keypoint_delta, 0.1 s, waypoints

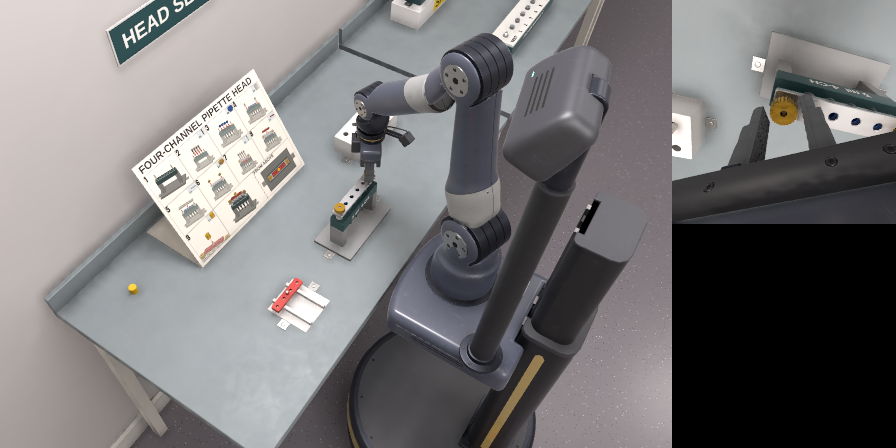R 87 1112 1015, 0 100 1, -4 1 -100, 34. Base. Camera 1262, 0 79 61, 100 -1 0

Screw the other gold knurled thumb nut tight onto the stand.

R500500500466501489536500511 B500501500
